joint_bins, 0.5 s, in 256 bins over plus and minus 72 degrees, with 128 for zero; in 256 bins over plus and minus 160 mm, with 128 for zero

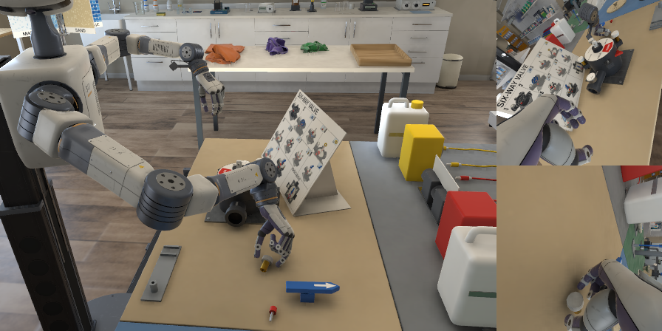R joints 64 41 -84 83 40 -98 60, 550 -345 842, -48 -37 -80, 83 -49 -27, 28, tips 15 17 125, 15 76 125, 6 44 74, -10 40 66, -22 39 59. L joints 99 78 -102 113 106 -52 -26, 480 292 1024, 0 0 -100, -57 82 0, 35, tips 15 -22 124, 23 -71 125, 7 -72 125, -10 -40 66, -21 -40 59. Torso joints 729. Base. Camera 358 -1137 1552, 16 87 -47, 98 -19 -2

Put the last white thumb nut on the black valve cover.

128 128 128 128 128 128 128 44 128 135 127 128 122 128 128 128 128 128 128 128 128 128 128 128 128 128 128 128 128 128 92 128 128 128 128 128 128 128 128 128 128 128 128 128 128 128 128 128 128 128
